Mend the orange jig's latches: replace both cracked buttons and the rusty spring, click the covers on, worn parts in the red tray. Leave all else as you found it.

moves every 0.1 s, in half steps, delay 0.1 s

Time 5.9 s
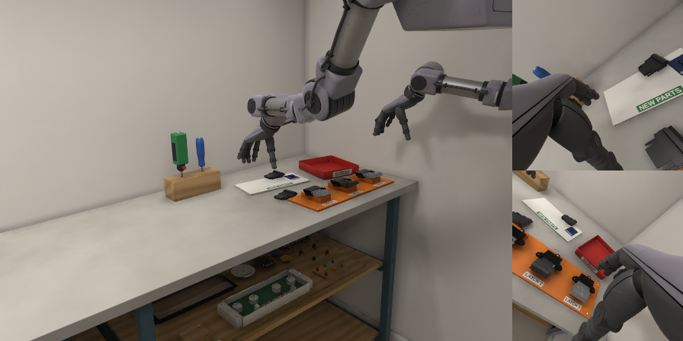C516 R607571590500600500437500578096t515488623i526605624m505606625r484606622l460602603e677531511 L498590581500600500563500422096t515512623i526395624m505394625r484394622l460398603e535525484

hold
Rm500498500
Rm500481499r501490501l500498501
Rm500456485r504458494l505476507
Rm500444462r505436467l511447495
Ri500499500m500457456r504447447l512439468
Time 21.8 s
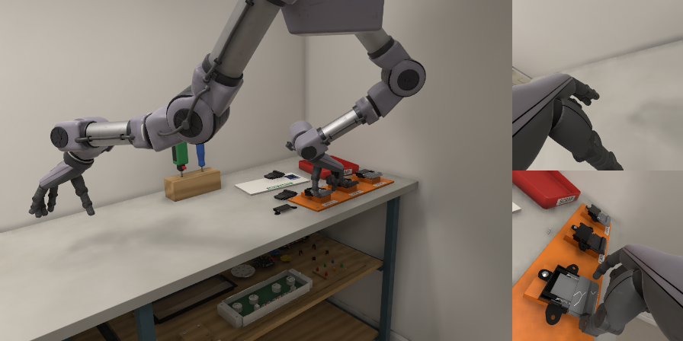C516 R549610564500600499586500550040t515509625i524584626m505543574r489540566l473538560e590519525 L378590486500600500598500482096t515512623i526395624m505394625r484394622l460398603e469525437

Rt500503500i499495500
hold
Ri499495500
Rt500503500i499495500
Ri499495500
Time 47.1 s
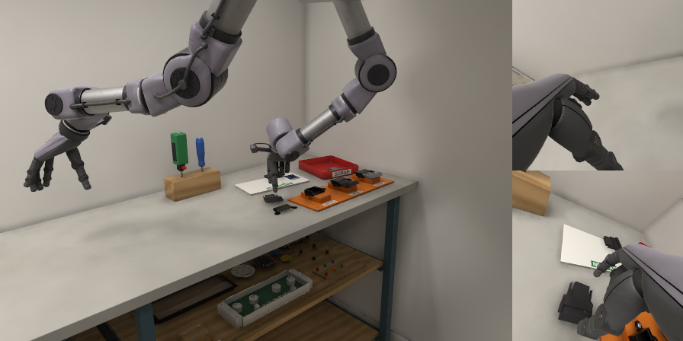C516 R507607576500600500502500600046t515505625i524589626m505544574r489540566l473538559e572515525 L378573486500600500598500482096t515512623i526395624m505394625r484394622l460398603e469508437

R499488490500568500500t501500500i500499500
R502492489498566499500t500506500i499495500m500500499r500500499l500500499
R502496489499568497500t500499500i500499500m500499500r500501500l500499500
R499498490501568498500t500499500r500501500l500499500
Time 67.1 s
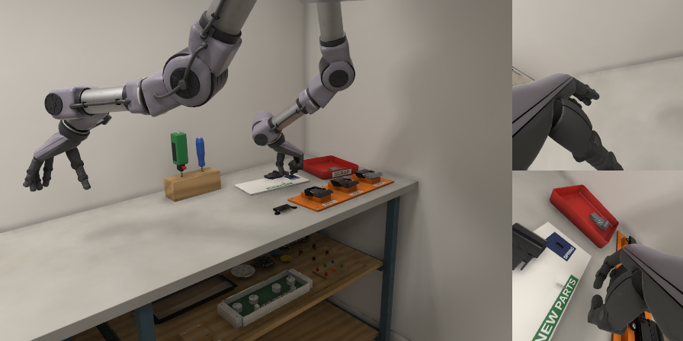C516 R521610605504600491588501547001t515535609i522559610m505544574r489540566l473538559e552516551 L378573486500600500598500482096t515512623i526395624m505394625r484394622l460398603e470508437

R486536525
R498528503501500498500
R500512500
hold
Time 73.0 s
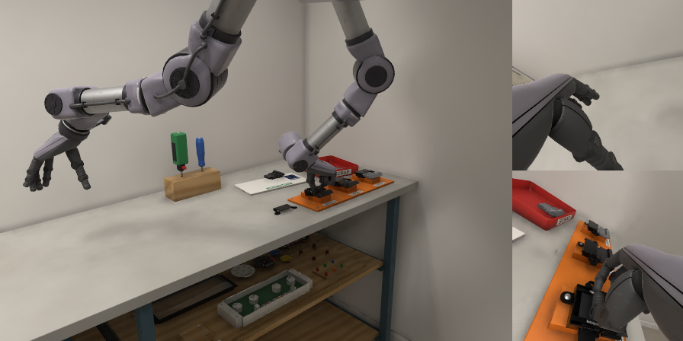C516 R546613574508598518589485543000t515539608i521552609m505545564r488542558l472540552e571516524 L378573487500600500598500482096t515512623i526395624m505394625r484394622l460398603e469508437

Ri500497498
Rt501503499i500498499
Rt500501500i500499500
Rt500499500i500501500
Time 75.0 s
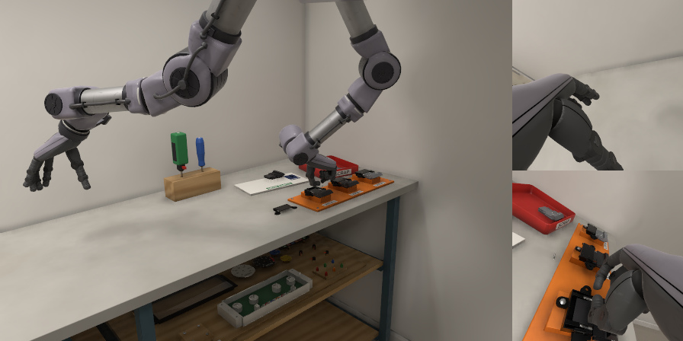C516 R546608574507599515589487544000t515535608i522557610m505544568r488541561l473539555e575514524 L378573486500600500598500482096t515512623i526395624m505394625r484394622l460398603e469508437

R489478491477492509500m500500504r500499504l500499504
R485488486480494509500m500499503
R488496490488496504500
R495498497496498502500m500500501r500500501
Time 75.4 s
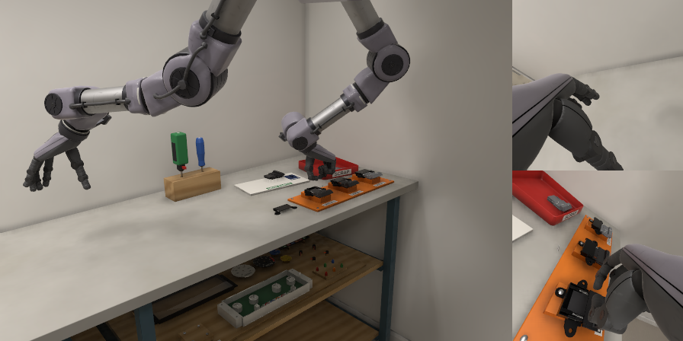C516 R543604571500600501587500550000t515536608i522557610m505543573r489540565l473538559e581509528 L378573486500600500598500482096t515512623i526395624m505394625r484394622l460398603e469508437

hold
hold
hold
Rt500496504i501505506
Rt499484513i501520515
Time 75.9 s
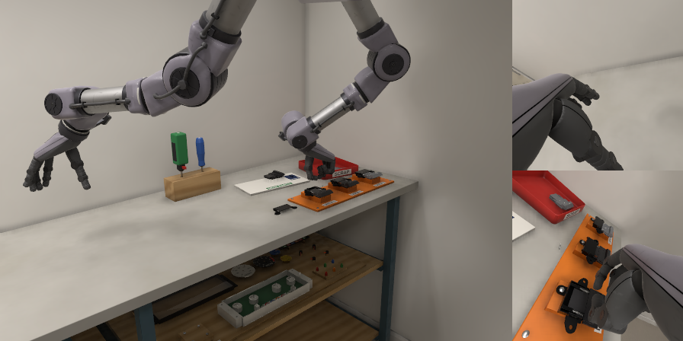C516 R543604571499600500587501550000t515536608i522557610m505543574r489540566l473538559e581509528 L378573486500600500598500482096t515512623i526395624m505394625r484394622l460398603e469508437

Rt499467516i503537516
Rt500462511i503538509
Rt501467502
Ri501513497
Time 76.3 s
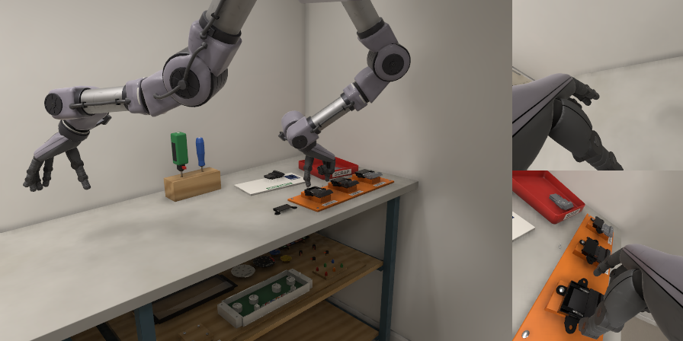C516 R543604571499600500587501550054t515501625i525597627m505544574r489540566l473538559e581509528 L378573486500600500598500482096t515512623i526395624m505394625r484394622l460398603e469508437

Rt500491498
hold
hold
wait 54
R485500490t500508502i500500499
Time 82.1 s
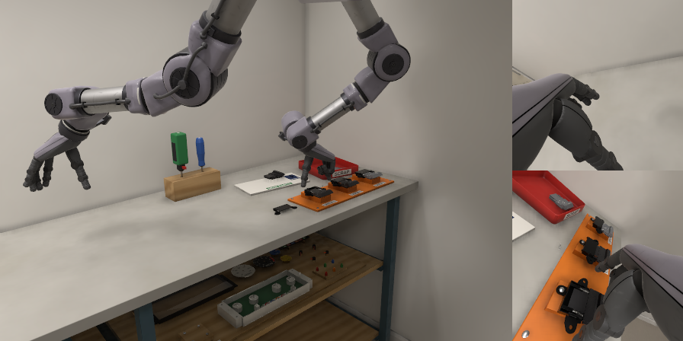C516 R543604571499600500587501550069t515488623i525601626m505544574r489540566l473538559e581509528 L378573486500600500598500482096t515512623i526395624m505394625r484394622l460398603e469508437

R465500480t500512502i500497500
R442502467t500514502i499494500
R431502460t500513500i499494499
R422502454501500498500t500511500
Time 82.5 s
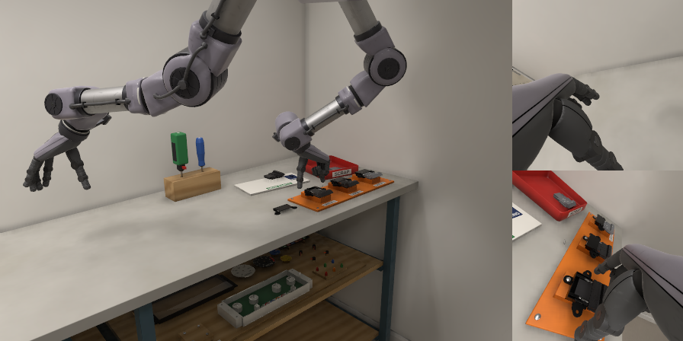C516 R536604567499600500587501550056t515499625i525596627m505544574r489540566l473538559e577512524 L378573486500600500598500482096t515512623i526395624m505394625r484394622l460398603e469508437

R421504456t500510500i500495499
R426514459t500510500i499493500
R437526464t500510500i499490500
R460534477t500502500i499489500
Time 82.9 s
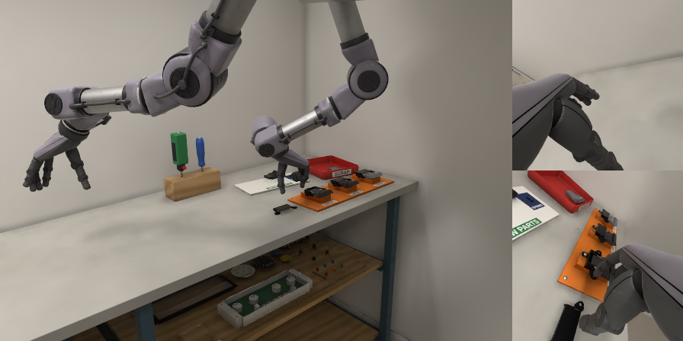C516 R519605557500600500587500550040t515511625i524589626m505544574r489540566l473538559e563520514 L378573486500600500598500482096t515512623i526395624m505394625r484394622l460398603e469508437

R484534492t500501500i499490500
R498524499i500496500
Ri500496500
Rt500502500
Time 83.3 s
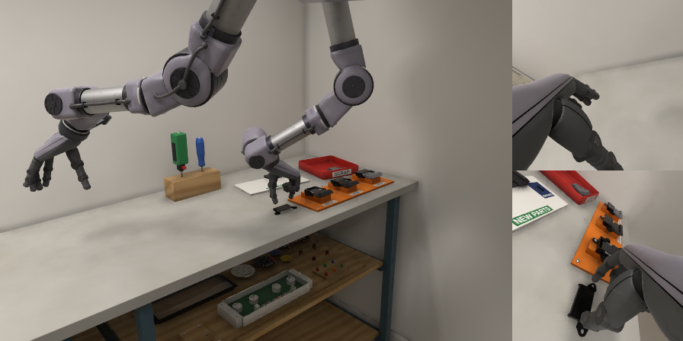C516 R514612554500600501587500550030t515515625i523577626m505544574r489540566l473538559e555522512 L378573486500600500598500482096t515512623i526395624m505394625r484394622l460398603e469508437

Ri500496499
Rt500501500i500499500
Rt500502500
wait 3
R499516502
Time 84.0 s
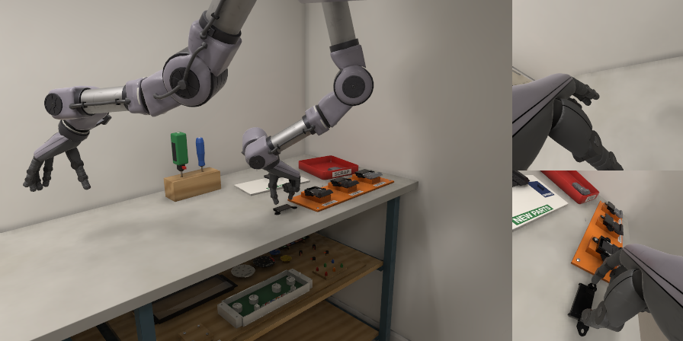C516 R514612554500600501587500550026t515518625i523575626m505544574r489540566l473538559e555522512 L378573486500600500598500482096t515512623i526395624m505394625r484394622l460398603e469508437

R498528503499502497500
R496524502
R496512502500502500500
R500504500
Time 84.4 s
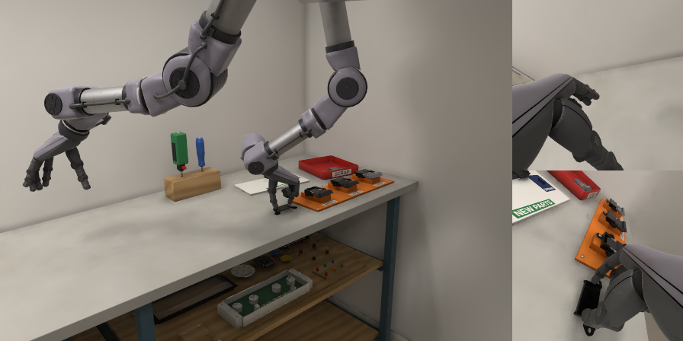C516 R514616555501600500587499549026t515518625i523575626m505544574r489540566l473538559e552523513 L378573486500600500598500482096t515512623i526395624m505394625r484394622l460398603e469508437

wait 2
Rt500504500i499495500
Rt501502499i500497499
Rt500507499i499492499m500500499r500500499l500500499
Rt501508498m500500497r500500497l500500497
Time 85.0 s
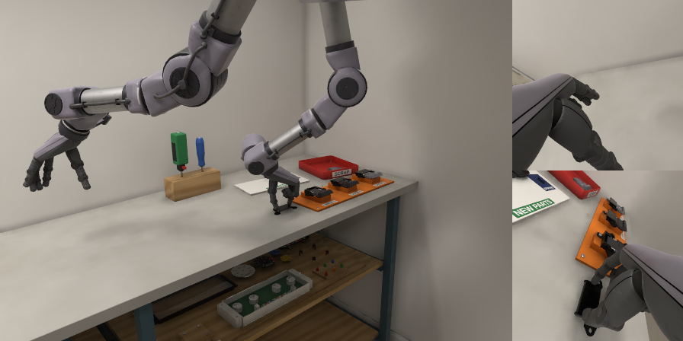C516 R514616555501600500587499549023t515520624i523572626m505544574r489540566l473538559e552523513 L378573486500600500598500482096t515512623i526395624m505394625r484394622l460398603e469508437

Rt500509499i499492499
R500498500t501510499i499491498m500500497r500500497
R500496500t501511498i499489497m500500497r500500497l500500498
R500492500t501512498m500500497l500500498
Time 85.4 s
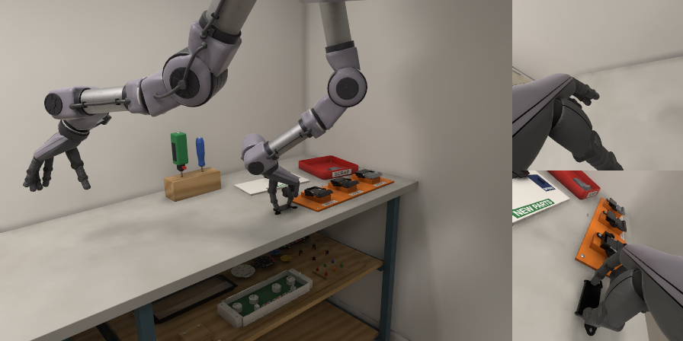C516 R514616555501600500587499549022t514520624i523572626m505544571r489540563l473538557e552523513 L378573486500600500598500482096t515512623i526395624m505394625r484394622l460398603e469508437

R500484500m500500497r500500497l500500498
R500476500m500500497r500500497l500500498
R500478500
Rm500500497r500501497l500501498
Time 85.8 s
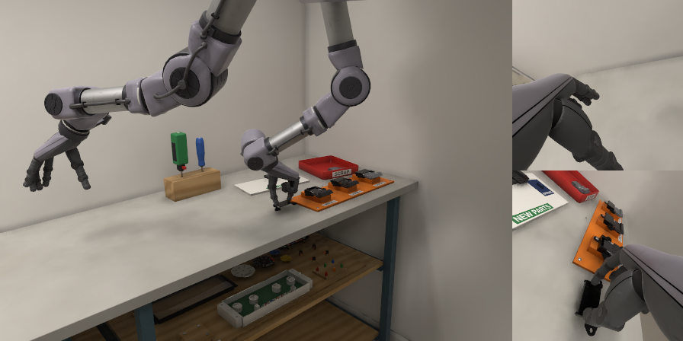C516 R514612555501600500587499549022t514520624i523572626m505544567r489540559l473538554e554523512 L378573486500600500598500482096t515512623i526395624m505394625r484394622l460398603e469508437

R500498500
hold
Rm500501498r500501499l500501499
R500490500
R502470501
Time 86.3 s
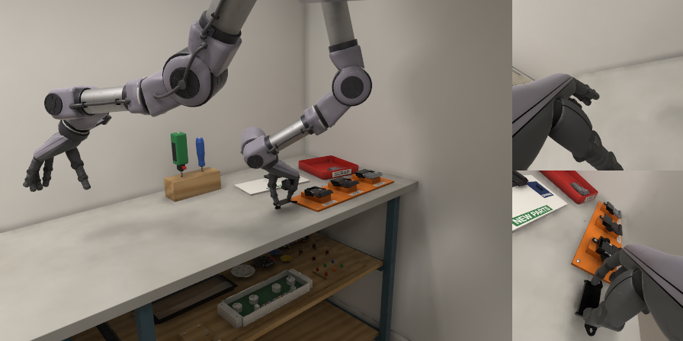C516 R514611555501600500587499549022t514520624i523572626m505544564r488541557l473539552e554523512 L378573486500600500598500482096t515512623i526395624m505394625r484394622l460398603e469508437

R514456511r500501499l500501499
R536450528501500498500
R554460545504500498500
R568482554504498498500
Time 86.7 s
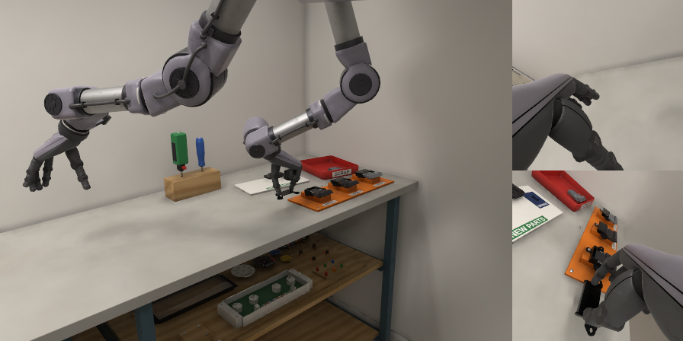C516 R517603557501600501587499549023t514520624i523572626m505545563r488543555l472540551e561520514 L378573486500600500598500482096t515512623i526395624m505394625r484394622l460398603e469508437

R573496557
R574500558504500498500
R563506550
R542512534
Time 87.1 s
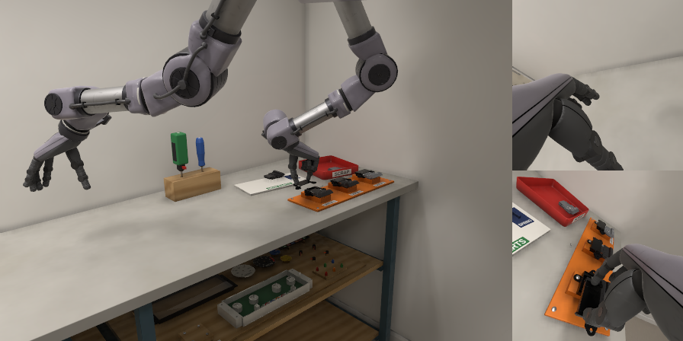C516 R533601570502600503587496549023t514520624i523572626m505545563r488543555l472540551e574514525 L378573486500600500598500482096t515512623i526395624m505394625r484394622l460398603e469508437

R525512521
R509506508
hold
hold
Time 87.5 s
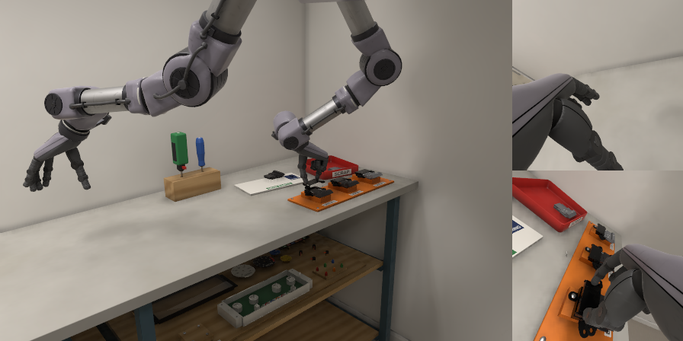C516 R539603575503600504587496549023t514520624i523572626m505545563r488543555l472540551e577512530 L378573486500600500598500482096t515512623i526395624m505394625r484394622l460398603e469508437

R501512498
R499522497501500498500
R499520497
R500512500
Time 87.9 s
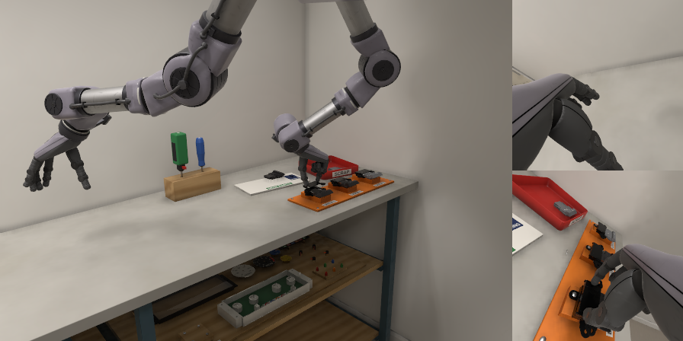C516 R539605575503600504587495549023t514520624i523572626m505545563r488543555l472540551e575513529 L378573486500600500598500482096t515512623i526395624m505394625r484394622l460398603e469508437

hold
R502502501
R503500502
R504500505499500502500
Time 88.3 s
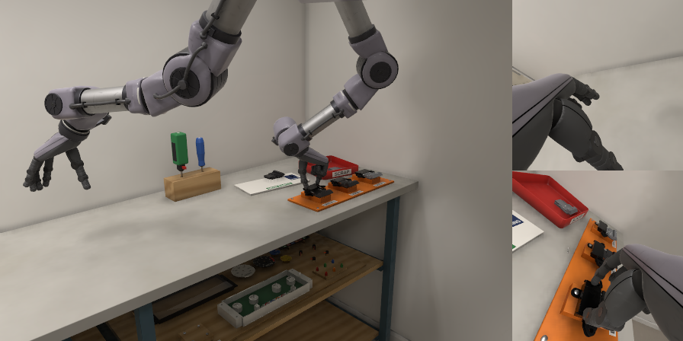C516 R539607575503600504587495549023t514520624i523572626m505545563r488543555l472540551e574513529 L378573486500600500598500482096t515512623i526395624m505394625r484394622l460398603e469508437

R503502502498500503500
R503502502498500503500
R502504501498500503500
R502506501498500503500
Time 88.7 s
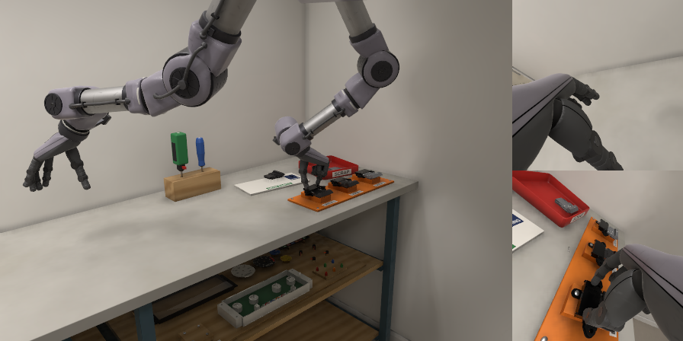C516 R539607575501600503587497549023t514520625i523571625m505545563r488543555l472540551e575513530 L378573486500600500598500482096t515512623i526395624m505394625r484394622l460398603e469508437

hold
R501502498
R501502498
hold
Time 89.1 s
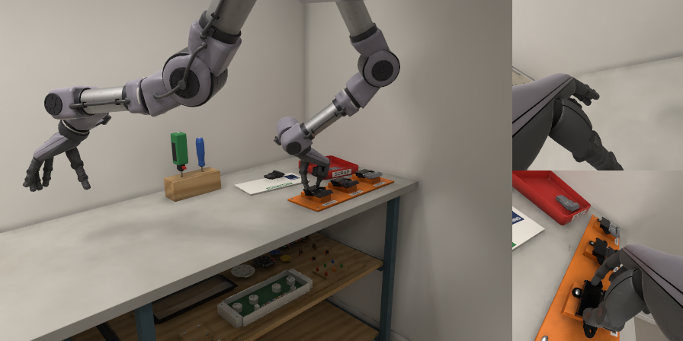C516 R540608575500600502587499549023t514520624i523571625m505545563r488543555l472540551e576512530 L378573486500600500598500482096t515512623i526395624m505394625r484394622l460398603e469508437

R500502500
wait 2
R500508500
R500514500
R501518498
R501522498
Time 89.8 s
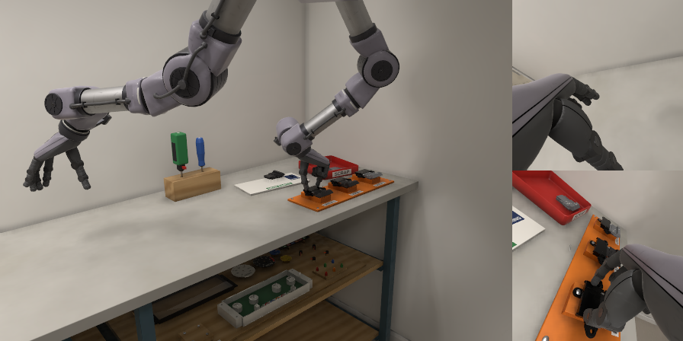C516 R539608575500600502587499549023t513520624i523571625m505545563r488543555l472540551e575513530 L378573487500600500598500482096t515512623i526395624m505394625r484394622l460398603e469508437

R499526497
R500528496
hold
R500526496
R500516496
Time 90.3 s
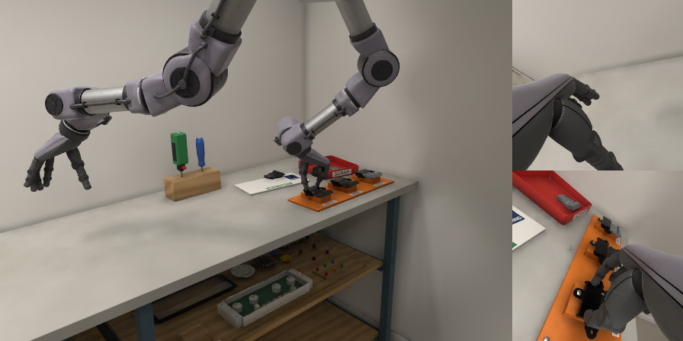C516 R539609576499600502587500549024t512519624i523570625m505545563r488543555l472540551e575512530 L378573487500600500598500482096t515512623i526395624m505394625r484394622l460398603e469508437

R500504496
R500498496
R502496497
R501496498
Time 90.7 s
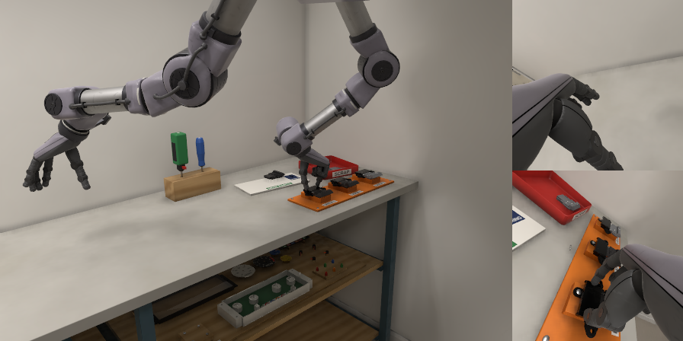C516 R539608575499600502587500549023t513520624i523572625m505545563r488543555l472540551e576513530 L378573486500600500598500482096t515512623i526395624m505394625r484394622l460398603e469509437

R501496498
hold
hold
Rt501497501i501507502m500499508r500498508l501498506
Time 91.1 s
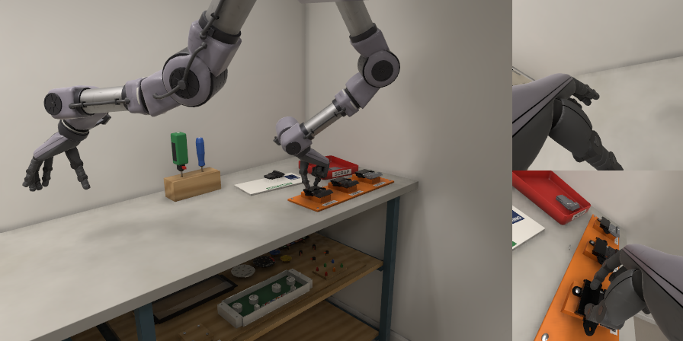C516 R539608575500600502587499549009t515529623i522562623m505545563r488543555l472540551e576512530 L378573486500600500598500482096t515512623i526395624m505394625r484394622l460398603e469508437

Rt500491502i501510503
Rt500488501i501512502
Rt500489500i501510500m500500506r500499505l500499504
Rt500489500i501511500m500500504
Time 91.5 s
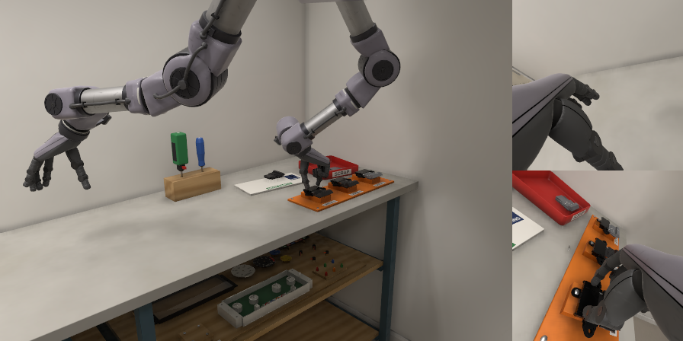C516 R540608575500600502587499549022t515521624i523572626m505544571r489541563l473538557e576512530 L378573486500600500598500482096t515512623i526395624m505394625r484394622l460398603e469508437

Rt500488500i501511500
Rt500490500i501509500
Rt500494500
hold
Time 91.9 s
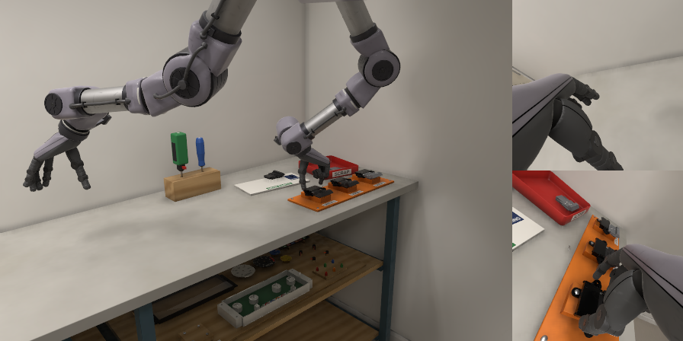C516 R540608575500600502587499549041t515508624i524585625m505544574r489540566l473537559e576512530 L378573486500600500598500482096t515512623i526395624m505394625r484394622l460398603e469508437

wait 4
R500498500
R500494500
R500490500
R500484500
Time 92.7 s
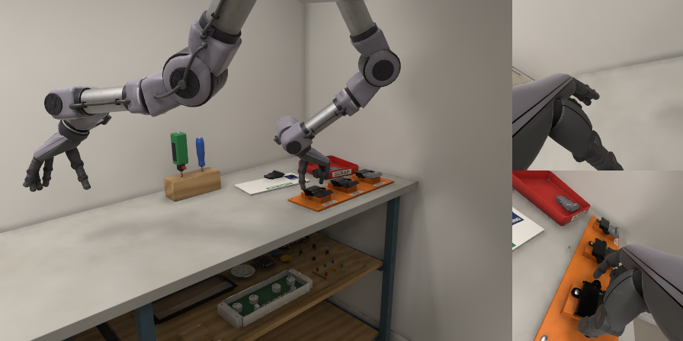C516 R540607575500600502587499549043t515507624i524586625m505544574r489540566l473537559e576512530 L378573486500600500598500482096t515512623i526395624m505394625r484394622l460398603e469508437

R500480500
R500476500
R500474500
R499484502
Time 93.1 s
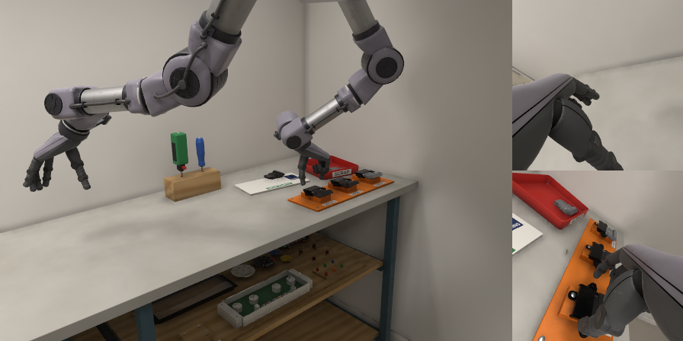C516 R540603575500600502587499549043t515507624i524586625m505544574r489540566l473537559e579510531 L378573486500600500598500482096t515512623i526395624m505394625r484394622l460398603e469508437

hold
hold
B499499500
B495494500
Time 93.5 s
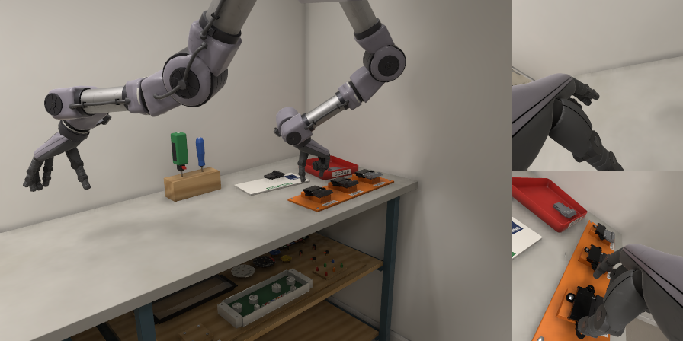C516 R539601575500600502587499549043t515507624i524586625m505544574r489540566l473537559e580509532 L378573486500600500598500482096t515512623i526395624m505394625r484394622l460398603e469508437

B487485499
B479474499
R505498503 B471465499
B465457499
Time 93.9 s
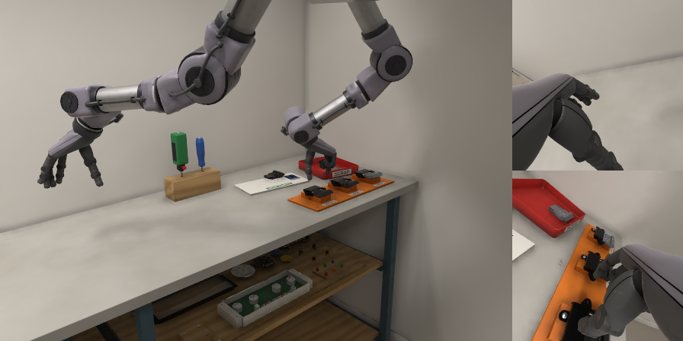C516 R547601581500600502587499549043t515507624i524586625m505544574r489540566l473537559e586510536 L386573493500600500598500482096t515512623i526395624m505394625r484394622l460398603e475508442

B462454499
B462454499
B463455499
B467460499
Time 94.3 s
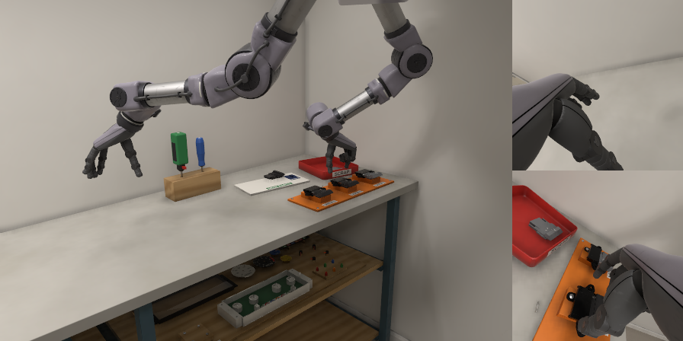C516 R568601598500600502587499549043t515507624i524586625m505544574r489540566l473537559e605509552 L406573510500600500598500481096t515512623i526395624m505394625r484394622l460398603e494508458

B473467499
B481477499
B490488499
hold
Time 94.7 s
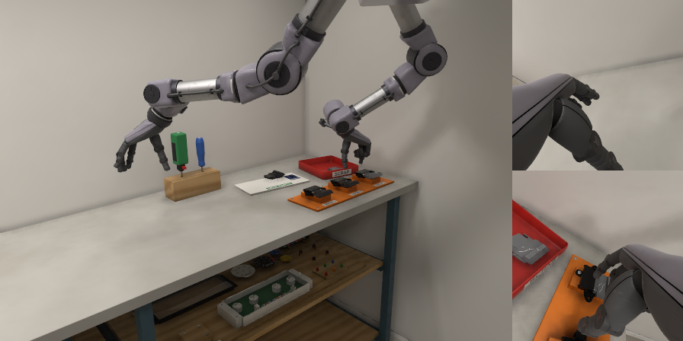C516 R581601609500600502587499549043t515507624i524586625m505544574r489540566l473537559e620509565 L419573522500600500598500481096t515512623i526395624m505394625r484394622l460398603e509508471

hold
hold
hold
hold
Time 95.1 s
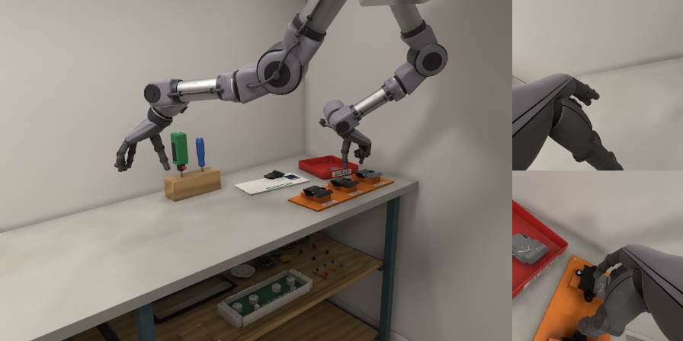C516 R581601609500600502587499549043t515507624i524586625m505544574r489540566l473537559e621509565 L419573522500600500598500481096t515512623i526395624m505394625r484394622l460398603e510508471

hold
R512500510
R525500524498498499500
R540502538
R544506543498496499500
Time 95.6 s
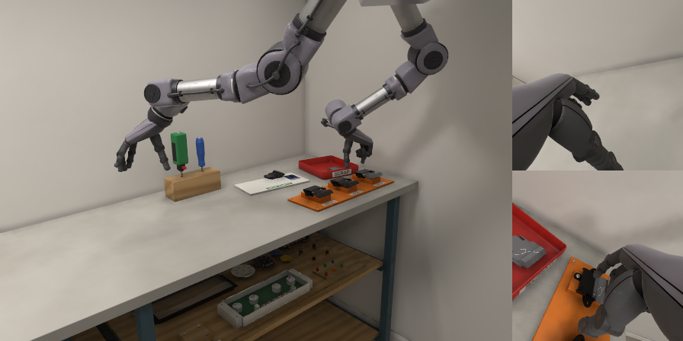C516 R584601611500600502587499549043t515507624i524586625m505544574r489540566l473537559e622508568 L419573522500600500598500481096t515512623i526395624m505394625r484394622l460398603e510508471

R536514533
R521520519
R509516508
hold
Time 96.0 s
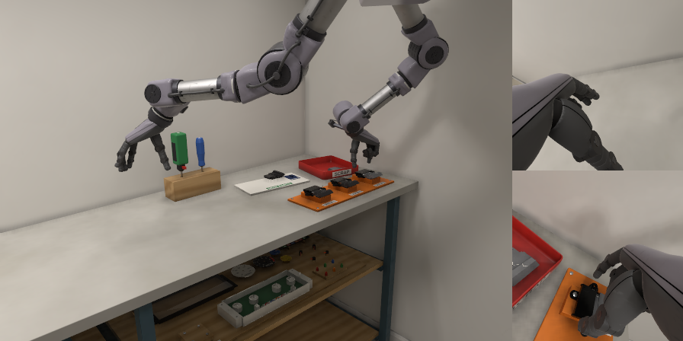C516 R591604618501600501586499550043t515507624i524586625m505544574r489540566l473537559e624505573 L419573522500600500598500481096t515512623i526395624m505394625r484394622l460398603e510508471

R500500500
hold
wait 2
R498500499
hold
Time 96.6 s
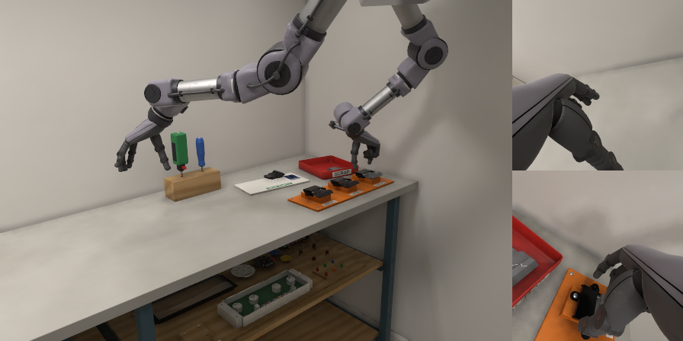C516 R592604618501600501586499550043t515507624i524586625m505544574r489540566l473537559e624505573 L419573522500600500598500481096t515512623i526395624m505394625r484394622l460398603e510508471

R498500499
hold
hold
R499522502501500498500
R497542501
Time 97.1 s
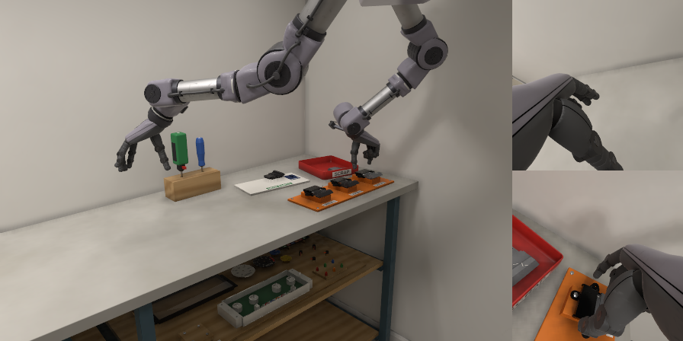C516 R591605618501600501586499550043t515507624i524586625m505544574r489540566l473537559e624505573 L419573522500600500598500481096t515512623i526395624m505394625r484394622l460398603e510508471

R497536498
R500518500
hold
hold
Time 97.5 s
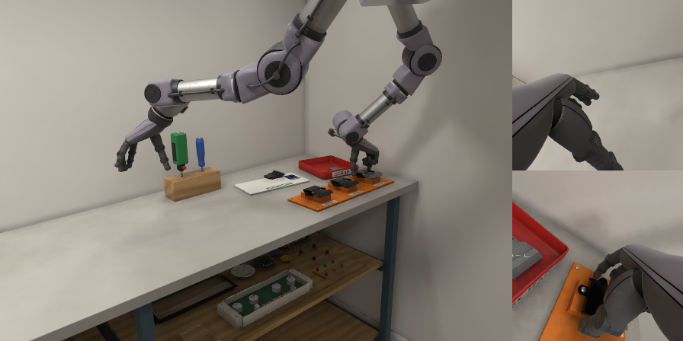C516 R591611618502600501586498550043t515507624i524586625m505544574r489540566l473537559e619509571 L419573522500600500598500481096t515512623i526395624m505394625r484394622l460398603e510508471

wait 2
Rt500504500i500496500
Rt500506500i500494500
hold
Ri500495500
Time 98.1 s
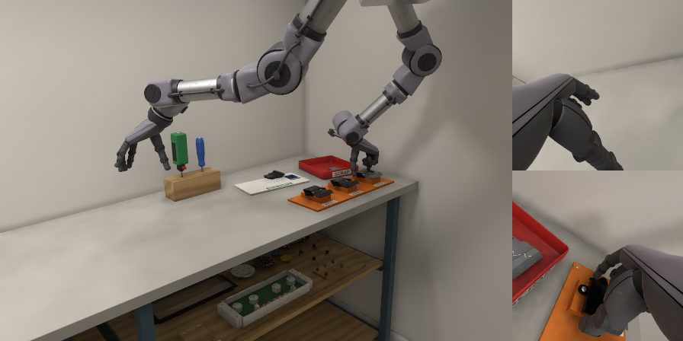C516 R591611618502600501586498550038t515510624i524583625m505544574r489540566l473537559e619509570 L419573522500600500598500481096t515512623i526395624m505394625r484394622l460398603e510508471

Rt500498500i500495500
Ri500499500
Rt501518498i499482497m500500498r500500499l500500499
Rt503539491i497464489m500500497r500500497l500500498
Rt505552481i496452478l500500497
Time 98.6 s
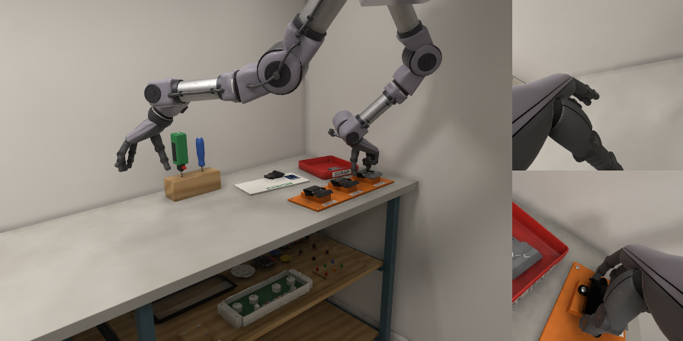C516 R591611618502600501586498550034t515511624i523578625m505544574r489540566l473537559e619509570 L419573522500600500598500481096t515512623i526395624m505394625r484394622l460398603e510508471

Rt505550482m500500497r500500497
R500496500t507552480i496450476m500500497r500500497l500500498
R503490499i495449475m500500497l500500498
R503482499m500500497r500500497l500500498
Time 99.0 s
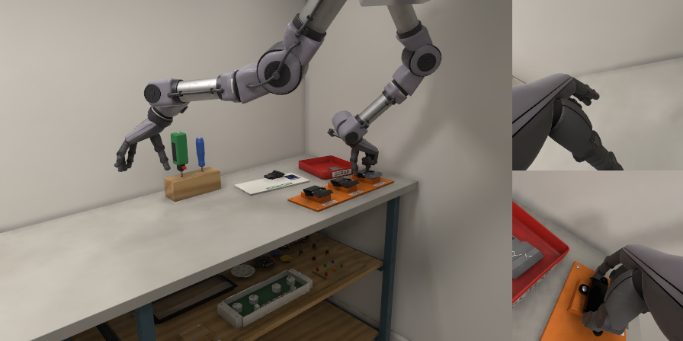C516 R591611618501600501587498550030t513515624i523578625m505544570r489540562l473537556e619509571 L419573522500600500598500481096t515512623i526395624m505394625r484394622l460398603e510508471

R504476500t507549480m500500497r500501497l500500498
R503476502
R499476502t510546481i495446474m500500497r500501497l500501498
R497478501t512545482m500500497r500501498
